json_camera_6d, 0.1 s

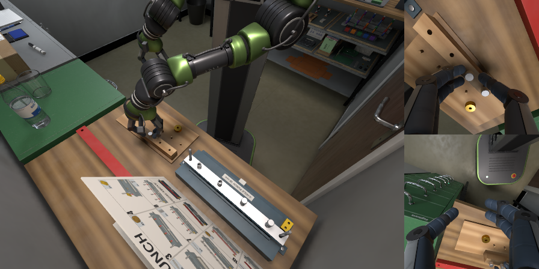R -189 -267 798, -2 58 82, 96 23 -14, 44, tips 0 -31 145, 12 30 147, -12 30 147. L -182 -5 668, -1 58 82, -100 7 -7, 21, tips 0 20 145, 12 -19 147, -12 -19 147. Base. Camera 604, 2 -58 -82
{"right": {"position": [-0.189, -0.267, 0.798], "rotation": [0.272, -0.785, 0.557, 0.962, 0.231, -0.144], "gripper": 0.044, "thumb": [0.000, -0.031, 0.145], "index": [0.012, 0.030, 0.147], "middle": [-0.012, 0.030, 0.147]}, "left": {"position": [-0.182, -0.005, 0.668], "rotation": [0.099, 0.812, -0.575, -0.995, 0.074, -0.066], "gripper": 0.021, "thumb": [0.000, 0.020, 0.145], "index": [0.012, -0.019, 0.147], "middle": [-0.012, -0.019, 0.147]}, "base": [0.000, 0.000, 0.000]}

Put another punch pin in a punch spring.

{"right": {"position": [-0.189, -0.267, 0.798], "rotation": [0.272, -0.784, 0.558, 0.962, 0.231, -0.144], "gripper": 0.045, "thumb": [0.000, -0.030, 0.145], "index": [0.012, 0.030, 0.146], "middle": [-0.012, 0.031, 0.147]}, "left": {"position": [-0.181, -0.005, 0.668], "rotation": [0.099, 0.812, -0.575, -0.995, 0.074, -0.067], "gripper": 0.020, "thumb": [0.000, 0.018, 0.145], "index": [0.012, -0.017, 0.147], "middle": [-0.012, -0.016, 0.147]}, "base": [0.000, 0.000, 0.000]}
